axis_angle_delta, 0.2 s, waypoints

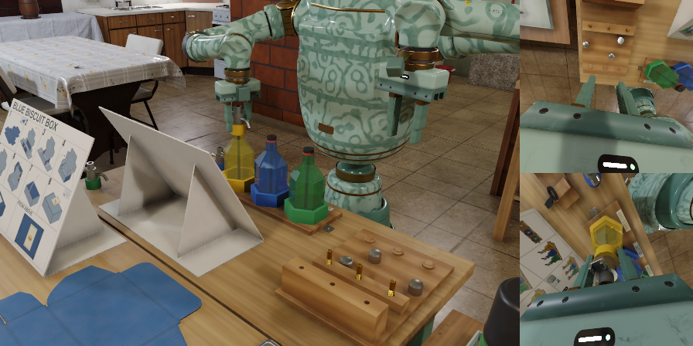R 399 -88 189, 1 1 -100, -97 23 0, 40. L 391 410 307, 1 -1 -100, 0 -100 1, 39. Base. Camera 1096 867 590, -57 -71 -42, -78 63 1

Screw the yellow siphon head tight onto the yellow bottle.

right position: 0.0 0.0 -0.1; rotation: 0.00 0.02 -1.00 25.0; gripper: 3.1
left position: 0.0 0.0 0.0
base: 0.0 0.0 0.0
